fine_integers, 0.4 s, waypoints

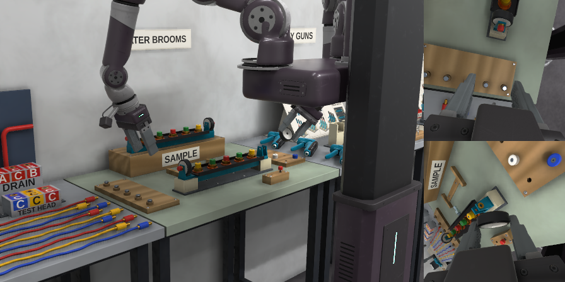R 329 -249 928, 38 48 -79, -40 -68 -61, 49. L 385 309 959, -4 -38 -93, -100 -2 5, 60. Base. Camera -739 1107 1298, 71 -66 -23, -68 -73 0
32919,-24942,92837,-24105,7003,-3298,4871,38492,30857,95855,20160,-19654,3412,5968,0,0,0

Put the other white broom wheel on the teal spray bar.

34778,-22929,93671,-24295,-2468,-4987,3887,38506,30850,95935,20158,-19648,3408,5968,3,3,4
